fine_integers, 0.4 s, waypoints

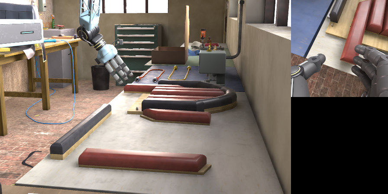R 189 823 92, 52 31 -79, 48 -87 -2, 69, tips 0 -47 176, 30 45 178, 0 45 178, -30 45 178. Camera 1007 -845 394, -38 90 -22, 92 39 0
18894,82314,9157,-27310,-6957,-9175,6916,0,-4735,17555,3034,4503,17758,0,4511,17764,-3034,4468,17784

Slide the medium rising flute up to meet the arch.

17495,83745,8562,-24861,-8263,-11660,7002,0,-4766,17556,3034,4594,17759,0,4600,17764,-3034,4499,17785
